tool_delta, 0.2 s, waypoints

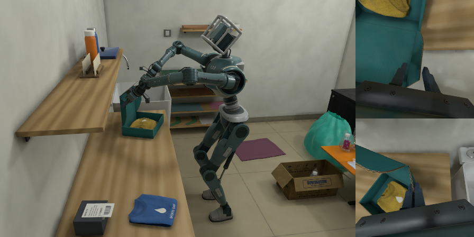R -283 635 1872, -63 71 -32, -45 0 89, 3. L -334 637 1596, -68 71 21, -29 0 -96, 40. Base. Camera 866, 0 42 91, 100 0 0

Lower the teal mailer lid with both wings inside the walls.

R500500500498500502497 L500499500500500500485 B500500500
